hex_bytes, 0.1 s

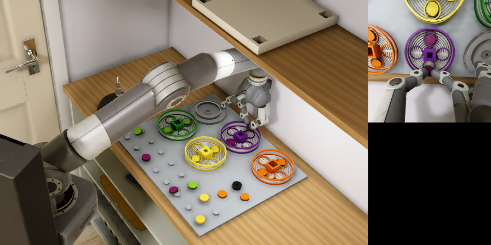R 269 1210 1363, 0 100 0, -57 0 82, 6, tips 0 -16 175, 30 110 168, 0 13 178, -30 111 168. Base. Camera 1283, 3 67 74, 100 -4 0

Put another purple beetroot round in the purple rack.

7FF805841800800800FFF800800800800800800800800800800800800800800800
